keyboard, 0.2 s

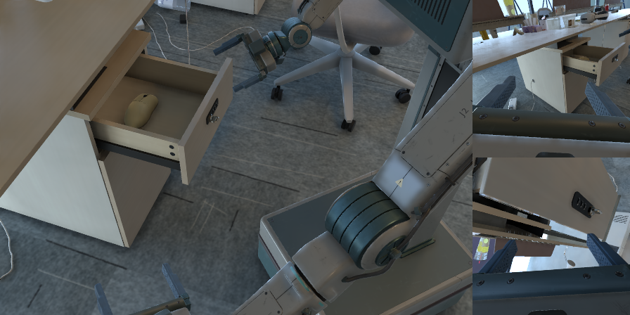R -21 918 1083, -88 34 -32, 44 36 -82, 110. L -173 823 412, -47 12 88, 87 22 43, 110. Camera 1611, 0 77 64, 100 0 0

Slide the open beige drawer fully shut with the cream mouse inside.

R> d18 f12 s21 i10 e3 j3 x29
